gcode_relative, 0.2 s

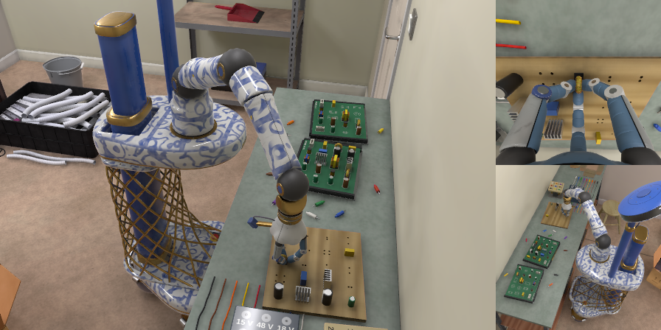R 445 -417 34, -1 0 -100, 44 90 -1, 6, tips 0 -10 146, 10 6 146, -10 6 146. Base. Camera 517 -1204 940, -17 78 -61, 98 22 0

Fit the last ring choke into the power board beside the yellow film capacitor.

G91 G1 X0.0 Y0.0 Z0.0 A0.0 B0.0 C0.0 S0.0
